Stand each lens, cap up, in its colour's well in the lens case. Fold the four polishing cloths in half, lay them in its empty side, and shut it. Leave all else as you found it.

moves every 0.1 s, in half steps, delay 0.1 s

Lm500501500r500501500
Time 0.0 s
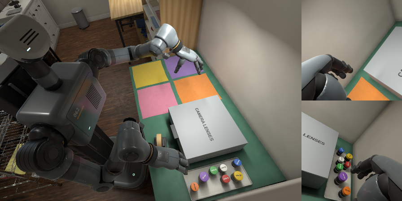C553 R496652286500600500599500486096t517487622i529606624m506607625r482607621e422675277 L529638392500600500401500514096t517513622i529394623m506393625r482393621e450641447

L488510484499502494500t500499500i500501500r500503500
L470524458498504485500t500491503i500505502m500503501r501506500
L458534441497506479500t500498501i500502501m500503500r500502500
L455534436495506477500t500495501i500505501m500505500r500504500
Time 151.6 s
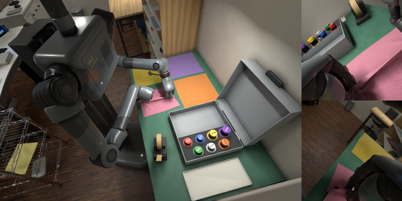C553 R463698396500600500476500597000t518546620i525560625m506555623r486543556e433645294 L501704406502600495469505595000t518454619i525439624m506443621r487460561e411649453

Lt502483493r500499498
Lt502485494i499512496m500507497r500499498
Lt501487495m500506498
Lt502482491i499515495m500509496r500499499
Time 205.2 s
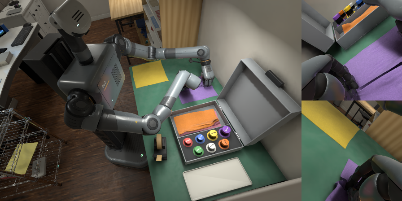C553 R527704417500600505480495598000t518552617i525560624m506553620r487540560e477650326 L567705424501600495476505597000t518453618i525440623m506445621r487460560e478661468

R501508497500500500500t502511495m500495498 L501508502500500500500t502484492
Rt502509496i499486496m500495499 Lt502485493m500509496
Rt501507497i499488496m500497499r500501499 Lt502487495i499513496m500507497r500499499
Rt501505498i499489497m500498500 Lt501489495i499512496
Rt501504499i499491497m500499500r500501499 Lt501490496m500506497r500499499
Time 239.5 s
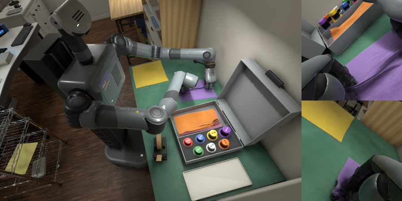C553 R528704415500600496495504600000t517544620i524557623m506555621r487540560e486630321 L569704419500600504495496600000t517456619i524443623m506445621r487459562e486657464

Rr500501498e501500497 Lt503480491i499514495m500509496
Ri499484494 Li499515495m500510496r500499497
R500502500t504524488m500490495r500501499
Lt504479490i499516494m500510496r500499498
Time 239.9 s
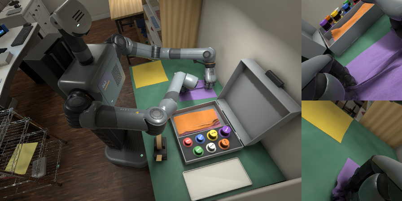C553 R528704415501600498495502600000t517544621i524557624m506554622r487541558e486630320 L569704419500600502495498600000t517456620i524443624m506445622r487459559e485657464

Rm500490495r500501499 Lt504478489m500511495r500499498
Rm500489495r500501499 Lt504477489
Li499516493r500499499
Ri499484493r500501500
Lt504476488i499517493m500511494
Rt504525487
hold
Lm500512494
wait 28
R500496500501498502500 L500498500
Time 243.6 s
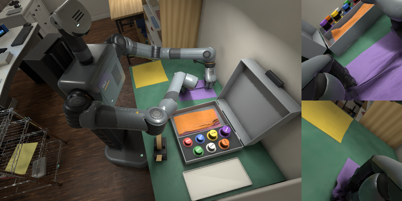C553 R528704415501600498495502600000t517544621i524557624m506554623r486543557e486630320 L569704419500600502495498600000t517457621i524444624m506447623r486457556e485657464

R500490500 L500492500497498499500
R500488500503498501500 L500488500
R500486500 L500486500497498499500
R499482498502498499500 L500480500498498501500
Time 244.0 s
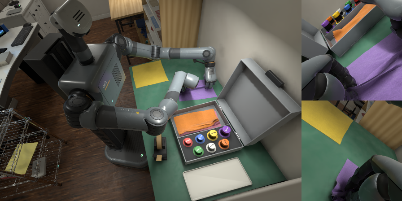C553 R528703415500600499494501600000t517544621i524557624m506554623r486543557e486629319 L569703419500600501494499600000t517457621i524444625m506447623r486457556e485657464

R499478498500496500500 L499478498500498500500
R499476498 L499476498500498500500
R499476498500498500500 L498478501500498500500
R500486500 L500484500500498500500
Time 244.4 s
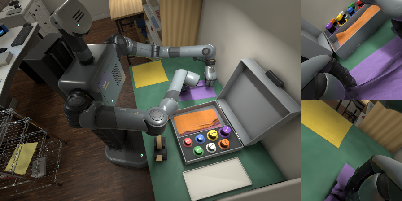C553 R528698414500600500492500600000t517544621i524557624m506554623r486543557e486628318 L568698419500600500492500600000t517457621i524444625m506447623r486457556e485656465

R500496500
hold
hold
hold
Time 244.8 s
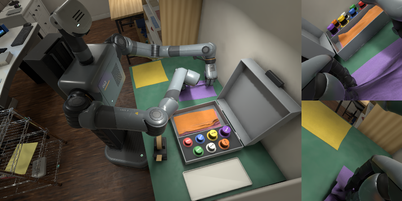C553 R528696414500600500491500600000t517544621i524557624m506554623r486543557e486627318 L568696419500600500492500600000t517456621i524444625m506447623r486457556e485656466

R498488497500498500500 L499488498500498500500
R499476494 L496476498
R499472494500498500500 L496472498500498500500
R497472495500496500500 L498472497500496500500
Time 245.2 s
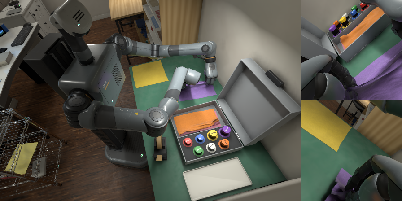C553 R528693414500600500490500600000t517544621i524557624m506554623r486543557e486626317 L568693419500600500490500600000t517456621i524444625m506447623r486457556e485656466

R499474494 L499472498
R498474492500496500500 L497472499500498500500
R495472491500496500500 L493472497500496500500
R492472491500496500500e503478489 L492470495500494500500
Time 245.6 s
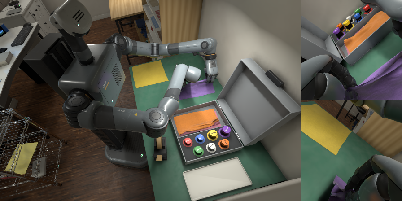C553 R527687412500600500488500599000t517544621i524557624m506554623r486543557e486624315 L568687418500600500488500599000t517456621i524444625m506447623r486457556e485655468

R490472492500494500500e502484492 L491472496500494500500
R492472491501494502500e501486490 L491472496500494500500
R492474491501494502500e500490493 L491472496500494500500
R492472491498494501500 L491472496500496500500
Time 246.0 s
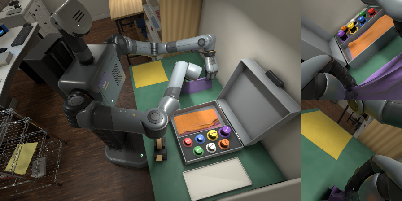C553 R525681410500600500484500599000t517544621i524557624m506554623r486543557e487620312 L566681417500600500483500599000t517457621i524444625m506447623r486457556e484654469

R492472491498494501500 L491472496500496500500
R490476492500494500500 L491476496498494501500
R495484496 L495484499
hold
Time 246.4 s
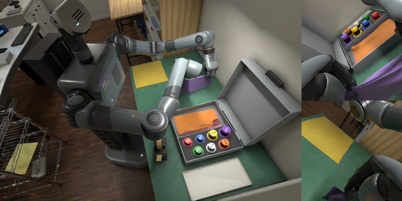C553 R524675408500600500479500598000t517544621i524557624m506554623r486543557e486618310 L564675416500600500479500598000t517456621i524444625m506447623r486457556e483653471

R500500500
hold
hold
hold
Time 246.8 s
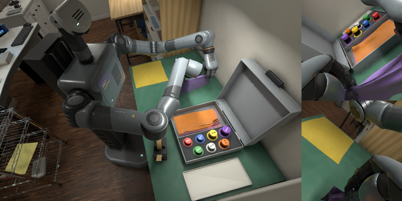C553 R524675408500600500479500598000t517544621i524557624m506554623r486543557e486617310 L564675417500600499479501598000t517456621i524444625m506447623r486457556e483653471

hold
hold
hold
hold
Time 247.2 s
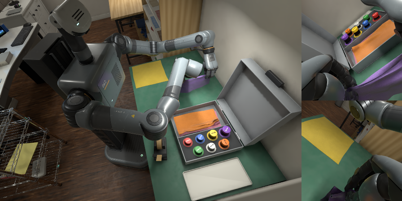C553 R524675408500600500479500598000t517544621i524557624m506554623r486543557e486617310 L564675416500600499479501598000t517456621i524444625m506447623r486457556e483653471

hold
hold
hold
hold
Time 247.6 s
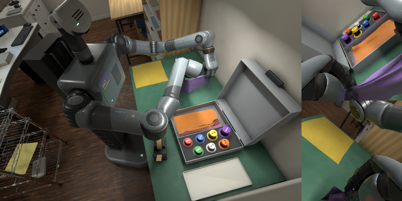C553 R524675408500600500479500598000t517544621i524557624m506554623r486543557e486617310 L564675416500600499479501598000t517456621i524444625m506447623r486457556e483653471

hold
hold
hold
hold
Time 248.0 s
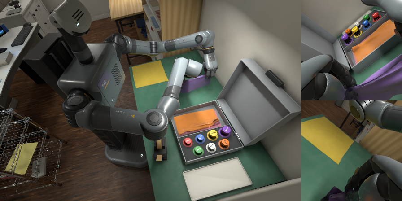C553 R524675408500600500479500598000t517544621i524557624m506554623r486543557e486617310 L564675416500600499479501598000t517456621i524444625m506447623r486457556e483653471

hold
hold
hold
R487496489 L489496490
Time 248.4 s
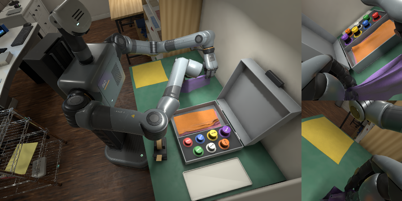C553 R524675408500600500479500598000t517544621i524557624m506554623r486543557e486617310 L564675416500600499479501598000t517456621i524444625m506447623r486457556e483653471

R475492478 L479492477502498499500
R470492469 L472492470
R470494466500498500500 L473494467500498500500
R473496467 L475496466
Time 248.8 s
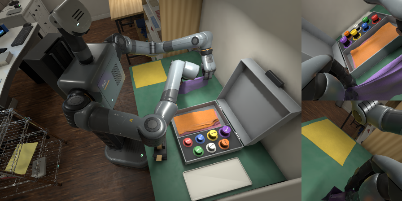C553 R519673403500600500479500598000t517544621i524557624m506554623r486543557e485617304 L559673412501600500478500598000t517456621i524444625m506447623r486457556e482655471

R475498466e486492462 L477498465
R478498460e483488456 L479498461
R480500456 L481500458
R485502455 L488502456
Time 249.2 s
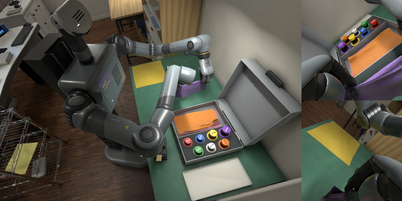C553 R514673396501600500479500598000t517544621i524557624m506554623r486543557e481615295 L555673405500600500478500598000t517456621i524444625m506447623r486457556e481657470

R492502456 L495502456
R497504457 L499504456
R500508458 L502506457
R504508456501500502500 L505508457503498501500
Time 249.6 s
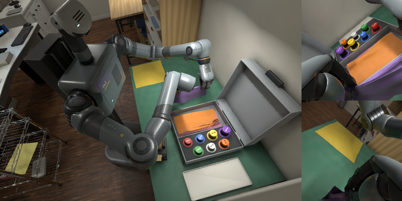C553 R512674385500600500479500598000t517544621i524557624m506554623r486543557e477615286 L553674393500600500478500598000t517456621i524444625m506447623r486457556e483658466

R505508457504500502500 L507508458
R507508458504500502500m500489494 L507508458503500501500
R507510458504500502500e481502476 L508510460505500501500
R508510460504500500500 L508510460
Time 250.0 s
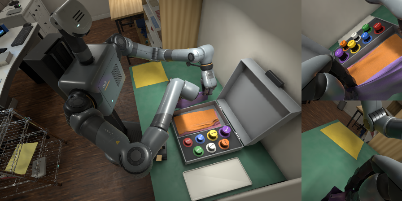C553 R514676376499600502479497598000t517544621i524557624m506554623r486543557e472617280 L554676384499600503478497597000t517456621i524444625m506447623r486457556e487658460

R507512461504500500500 L510512462504500500500
R505512462504500502500 L508512463504500500500
R506514464504500502500 L509512464504500500500
R507516465 L508516467
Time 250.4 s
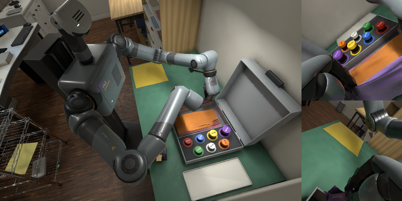C553 R515678367498600506479494597000t517544621i524557624m506554623r486543557e468619275 L556678376499600506478493597000t517457621i524444625m506447623r486457556e491657454

R507516465503500501500 L508516467503500501500
R505516466505500501500 L508516467505500501500
R507520465505500501500 L506518464
R508522463505500501500 L509520464504500500500
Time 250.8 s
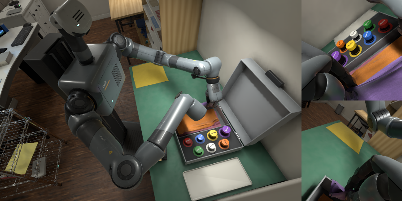C553 R517682360498600509479490597000t517544621i524557624m506554623r486543557e464621272 L557682368497599510478490597000t517457621i524444625m506447623r486457556e494656447

R506522464505500501500e487506489 L509520464507500500500i499518493
R506522464505500501500 L509522464507500500500
R505522466505500501500 L508522467505500501500
R504514479 L504512479t504475487
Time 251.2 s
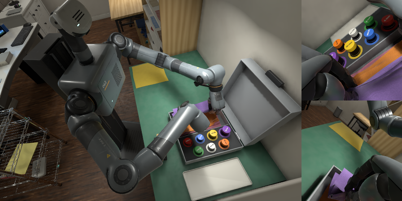C553 R519687352497599514479486597000t517544621i524557624m506554623r486543557e461624270 L559687360497599515478485596000t517457621i524444625m506447623r486457556e496654440

hold
R498500501500500500500
L499500503
hold
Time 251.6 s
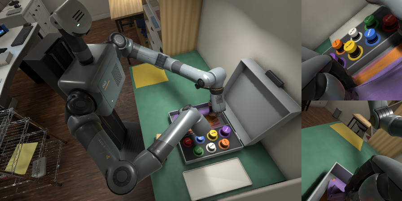C553 R519688350496599515479485596000t517544621i524557624m506554623r486543557e460625269 L559688359496599515478484596000t517457621i524444625m506447623r486457556e497653437

R499500498 L502502499
R500506493503500501500 L503506493503500501500
R502514487 L503512486504500500500
R503518482503500501500 L504516484504500500500
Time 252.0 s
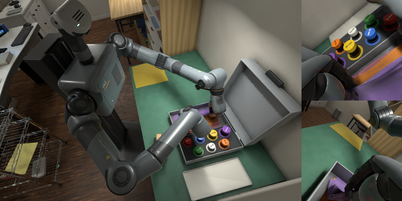C553 R519689349496599516479483596000t517544621i524557624m506554623r486543557e460625269 L560689357496599516478483596000t517457621i524444625m506447623r486457556e497653436

R503518482505500501500 L504518484504500500500
R502516485 L504516484503500501500
R502516487504500502500 L504516488504500502500
R501516490504500502500 L503516489505500501500
